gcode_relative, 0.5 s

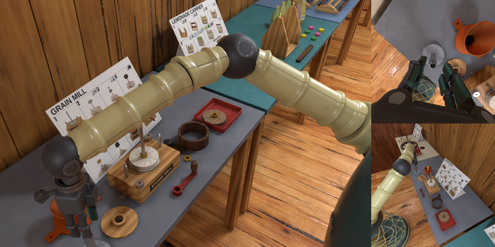R 797 235 179, 0 1 -100, 25 -97 -1, 40. Base. Camera 398 615 903, 25 -73 -63, -95 -33 0

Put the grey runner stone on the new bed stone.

G91 G1 X0.1 Y1.3 Z-58.1
